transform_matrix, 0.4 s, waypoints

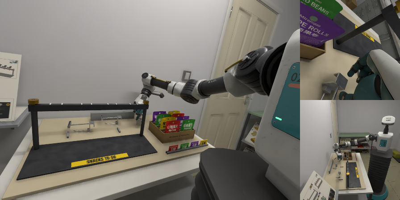R 362 -592 922, 26 6 -96, 1 100 6, 20, tips 15 22 124, 15 71 125, 6 43 74, -10 40 66, -22 39 60. Base. Camera 292 193 1230, 2 -97 -24, -99 -5 14
matrix: -0.965 0.012 0.263 0.362 0.029 0.998 0.059 -0.592 -0.262 0.064 -0.963 0.922; gripper: 0.020; thumb: 0.015 0.022 0.124; index: 0.015 0.071 0.125; middle: 0.006 0.043 0.074; ring: -0.010 0.040 0.066; little: -0.022 0.039 0.060
base: 0.000 0.000 0.000

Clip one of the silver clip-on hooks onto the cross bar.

matrix: -0.965 0.013 0.262 0.361 0.029 0.998 0.057 -0.592 -0.261 0.063 -0.963 0.909; little: -0.021 0.039 0.060
